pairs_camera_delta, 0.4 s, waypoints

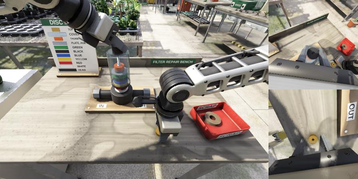R 91 142 391, 0 73 69, -3 -69 73, 54. L -48 -137 352, 50 17 85, 71 49 -51, 35. Base. Head 0 43. Camera 392, 0 -73 -69

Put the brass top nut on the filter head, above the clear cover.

R: position x=+0 y=+4 z=+4 grip=-34 | L: position x=+0 y=+7 z=+7 rotation rx=-0.5 ry=-0.2 rz=-0.2 grip=-10 | base forward=+0 left=+0 turn_left=+0.0
